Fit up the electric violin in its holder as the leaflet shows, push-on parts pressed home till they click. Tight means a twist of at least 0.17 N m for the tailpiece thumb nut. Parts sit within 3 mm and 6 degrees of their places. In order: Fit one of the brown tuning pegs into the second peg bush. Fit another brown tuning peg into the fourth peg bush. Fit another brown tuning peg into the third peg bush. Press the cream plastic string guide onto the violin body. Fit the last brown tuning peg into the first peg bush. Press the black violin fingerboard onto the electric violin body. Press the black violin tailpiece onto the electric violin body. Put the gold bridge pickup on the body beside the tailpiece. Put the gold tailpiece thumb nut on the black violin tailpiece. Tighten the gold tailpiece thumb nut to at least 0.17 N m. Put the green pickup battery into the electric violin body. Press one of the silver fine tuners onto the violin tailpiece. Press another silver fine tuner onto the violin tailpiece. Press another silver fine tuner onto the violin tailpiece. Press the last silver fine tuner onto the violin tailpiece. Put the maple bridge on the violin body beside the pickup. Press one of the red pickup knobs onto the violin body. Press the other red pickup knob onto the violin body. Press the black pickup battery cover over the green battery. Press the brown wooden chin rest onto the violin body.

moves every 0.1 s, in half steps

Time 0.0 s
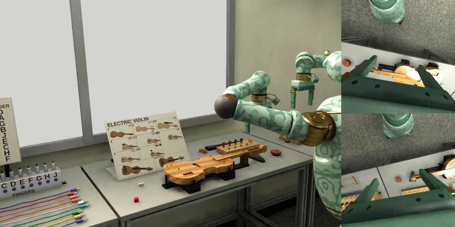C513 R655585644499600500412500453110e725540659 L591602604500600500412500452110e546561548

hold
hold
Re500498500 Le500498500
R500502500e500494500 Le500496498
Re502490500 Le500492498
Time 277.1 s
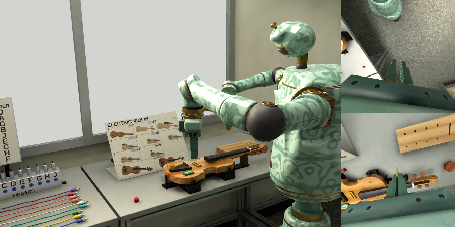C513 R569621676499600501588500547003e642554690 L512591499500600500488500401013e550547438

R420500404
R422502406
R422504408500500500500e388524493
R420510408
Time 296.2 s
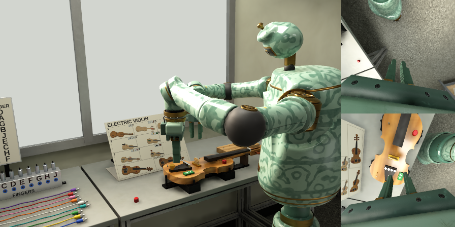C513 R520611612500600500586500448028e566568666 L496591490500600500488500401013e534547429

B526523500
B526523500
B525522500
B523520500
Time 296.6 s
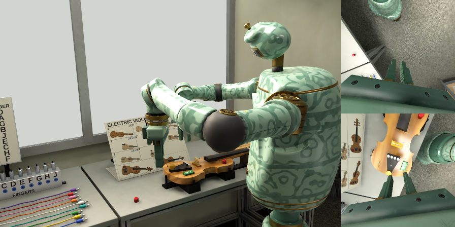C513 R507611605500600500586500448028e553568659 L483591482500600500488500401013e522547422

B521518500
B517515500
B513512500
B510508500
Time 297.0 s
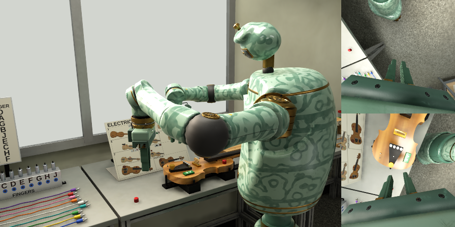C513 R499611600500600500586500448028e545568654 L474591477500600500488500401013e513547417

B505504500
hold
hold
hold
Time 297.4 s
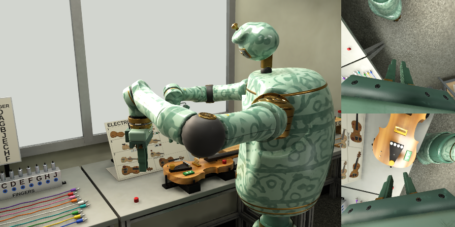C513 R497611599500600500586500448028e543568653 L473591476500600500488500401013e512547416

hold
hold
hold
hold
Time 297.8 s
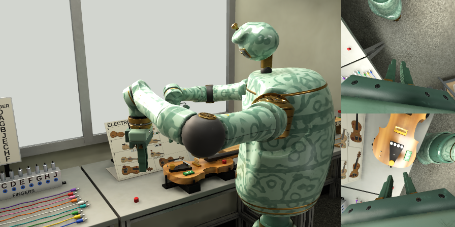C513 R497611599500600500586500448028e543568653 L473591476500600500488500401013e512547416

R484516488500504500513
R461534472500510500500
R443552460500518500500
R430562452500524502500
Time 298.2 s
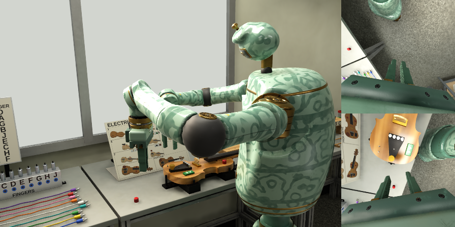C513 R490618594501600500582499442041e537572647 L473591476500600500488500401013e512547416

R423572447502528502500
R419574442502532502500
R417574442500534502500
R417574442500532502500
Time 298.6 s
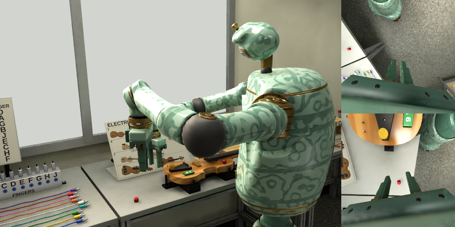C513 R473633582501600500567499425041e526581629 L473591476500600500488500401013e512547416

R421572445499530504500
R426566449501526504500e468514399
R439558459501520504500e472504407
R454550469499514504500e483502421
